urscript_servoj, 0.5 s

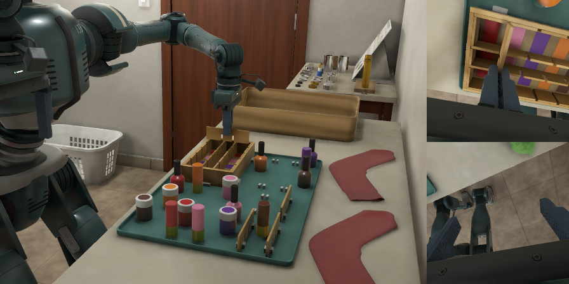R joints 117 76 -89 128 -67 107 -124, 310 -301 270, 0 0 -100, 0 -100 0, 110. L joints 79 90 -86 123 -94 84 42, 328 396 91, 0 1 -100, 16 -99 -1, 3. Torso joints 382. Base. Camera 886 -786 520, -43 84 -33, 89 46 2
servoj([2.0468, 1.3249, -1.5488, 2.2305, -1.1695, 1.8731, -2.1723]) # right
rq_move(0) # right
servoj([1.3737, 1.5774, -1.5083, 2.1473, -1.6488, 1.4642, 0.7342]) # left
rq_move(248) # left
set_torso([0.382])
set_base([0.000, 0.000, 0.0000])

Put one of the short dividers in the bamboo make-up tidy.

servoj([1.3605, 1.5837, -1.5185, 2.1496, -1.6581, 1.4359, 0.7430]) # left
rq_move(255) # left
